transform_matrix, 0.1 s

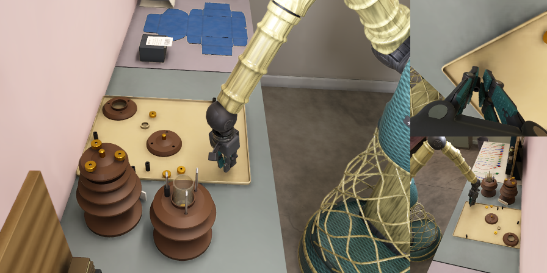R 674 -259 852, -21 -5 -98, 26 -97 0, 13. Base. Camera 1189 420 1765, -39 -62 -69, -87 49 5
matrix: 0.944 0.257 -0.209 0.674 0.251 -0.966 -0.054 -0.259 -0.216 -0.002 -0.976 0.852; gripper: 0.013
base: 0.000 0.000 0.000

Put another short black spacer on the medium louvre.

matrix: 0.929 0.307 -0.206 0.678 0.300 -0.952 -0.064 -0.255 -0.216 -0.002 -0.976 0.895; gripper: 0.009
